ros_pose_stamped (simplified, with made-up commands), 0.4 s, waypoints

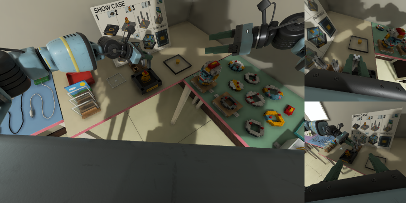R 608 -199 251, 33 85 -41, 93 -36 0, 80. L 679 46 128, 48 -69 -54, -82 -57 0, 15. Base. Head 3 60. Camera 184 3 525, 50 3 -87, 5 -100 0
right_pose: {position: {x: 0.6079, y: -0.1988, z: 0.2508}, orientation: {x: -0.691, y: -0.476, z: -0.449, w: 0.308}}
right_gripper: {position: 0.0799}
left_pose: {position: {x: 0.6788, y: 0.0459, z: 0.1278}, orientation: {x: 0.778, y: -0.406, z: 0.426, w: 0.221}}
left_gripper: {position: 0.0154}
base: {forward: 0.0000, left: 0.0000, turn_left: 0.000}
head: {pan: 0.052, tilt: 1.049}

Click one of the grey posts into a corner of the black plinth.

right_pose: {position: {x: 0.6078, y: -0.1989, z: 0.2512}, orientation: {x: -0.691, y: -0.475, z: -0.449, w: 0.308}}
left_pose: {position: {x: 0.6831, y: 0.0431, z: 0.1253}, orientation: {x: 0.778, y: -0.406, z: 0.426, w: 0.220}}
left_gripper: {position: 0.0000}
base: {forward: -0.0001, left: 0.0000, turn_left: 0.000}
head: {pan: 0.054, tilt: 1.048}
